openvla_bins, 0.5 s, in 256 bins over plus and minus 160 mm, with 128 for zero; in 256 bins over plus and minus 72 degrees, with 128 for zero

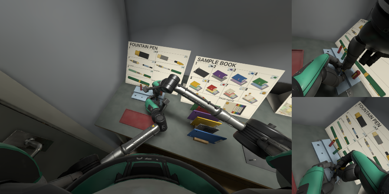R 66 -15 616, 1 60 80, -23 -78 59, 0, tips 16 39 124, 24 53 125, 5 56 125, -10 43 56, -22 41 51. L 65 11 648, 42 -31 86, 88 38 -29, 11, tips 15 -34 124, 24 -58 125, 7 -60 125, -10 -43 56, -22 -41 51. Base. Head 1 50. Camera 572, 0 -60 -80

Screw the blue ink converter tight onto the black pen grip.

128 127 128 127 70 51 0 127 128 128 127 128 127 128 129 129 128 128 128 128 128 128 128 128 128 128 128 128 32 127 129 129 127 128 128 128 128 128 128 128 131 128 129 131 128 128 128 128 128
